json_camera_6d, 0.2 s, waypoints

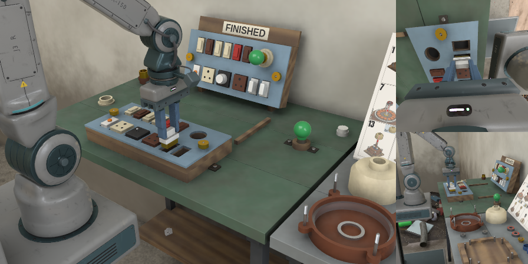R -68 -5 1030, 4 88 47, -63 39 -67, 31. Camera 565, -4 -88 -47
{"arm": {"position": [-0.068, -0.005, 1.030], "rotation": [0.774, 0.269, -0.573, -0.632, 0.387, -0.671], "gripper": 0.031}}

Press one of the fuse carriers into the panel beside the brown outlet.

{"arm": {"position": [-0.068, -0.004, 1.031], "rotation": [0.774, 0.269, -0.573, -0.632, 0.387, -0.672], "gripper": 0.019}}
